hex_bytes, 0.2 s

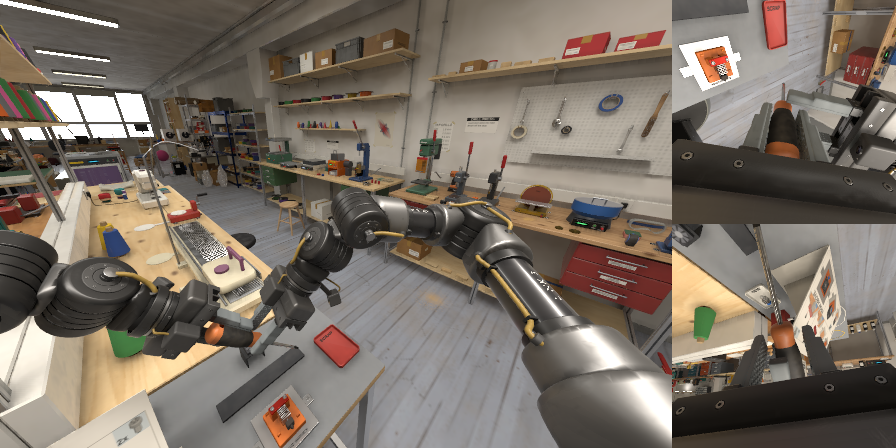R -146 353 294, -62 75 -24, 47 11 -88, 42. L -175 341 290, 62 71 34, 66 -71 26, 29. Base. Camera 672, 0 40 91, 100 0 0

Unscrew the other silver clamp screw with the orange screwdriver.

7FD7F785C8008008009D1800800800800800800FF5800800800
